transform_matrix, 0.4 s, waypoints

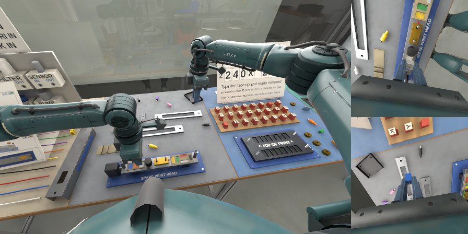R 584 -168 934, 0 0 -100, -100 -1 0, 14. L 348 76 889, 0 1 -100, -100 -1 0, 19. Base. Head -8 45. Camera 110 -11 1303, 70 -10 -71, -14 -99 0
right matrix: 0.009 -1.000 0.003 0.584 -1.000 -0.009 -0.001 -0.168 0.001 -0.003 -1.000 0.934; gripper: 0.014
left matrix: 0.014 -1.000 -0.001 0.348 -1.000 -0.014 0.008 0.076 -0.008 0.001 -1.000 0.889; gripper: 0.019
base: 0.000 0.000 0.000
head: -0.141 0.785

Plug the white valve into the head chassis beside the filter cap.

right matrix: 0.010 -1.000 0.003 0.584 -1.000 -0.010 0.001 -0.168 -0.001 -0.003 -1.000 0.934; gripper: 0.000
left matrix: 0.013 -1.000 -0.001 0.348 -1.000 -0.013 0.009 0.076 -0.009 0.001 -1.000 0.883; gripper: 0.000
